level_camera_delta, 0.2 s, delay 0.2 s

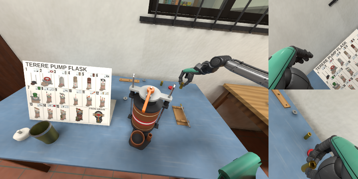R 348 327 482, 0 100 0, -35 0 94, 10, tips 16 33 124, 24 57 126, 6 59 125, -10 42 56, -22 42 51. L -455 -1 104, 10 93 35, -28 36 -89, 96, tips 15 12 123, 21 -106 124, 4 -106 125, -13 -107 122, -28 -104 102. Base. Head -19 27. Camera 470, 5 64 77, 100 -8 0

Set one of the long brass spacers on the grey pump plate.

R479383475500464502490t501516495i498491497m500492496r500500500l500500500 L500500500 B500500500
